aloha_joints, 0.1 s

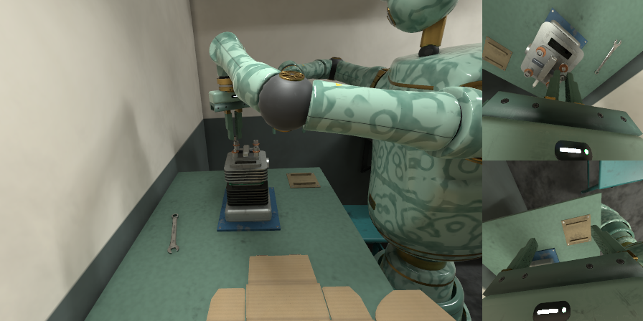R joints 123 68 -106 126 -115 109 -77, 398 -296 181, 0 0 -100, -99 -16 0, 104. L joints 107 8 -76 70 -138 135 136, 539 23 260, -1 0 -100, 84 54 -1, 12. Torso joints 280. Base. Camera 380 678 458, 20 -90 -38, -98 -19 -6
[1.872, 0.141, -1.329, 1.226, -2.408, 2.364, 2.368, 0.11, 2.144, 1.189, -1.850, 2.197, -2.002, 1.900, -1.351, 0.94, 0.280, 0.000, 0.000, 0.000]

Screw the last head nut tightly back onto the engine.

[1.868, 0.140, -1.329, 1.224, -2.415, 2.359, 2.376, 0.00, 2.145, 1.189, -1.849, 2.198, -2.002, 1.901, -1.351, 0.94, 0.280, 0.000, 0.000, 0.000]
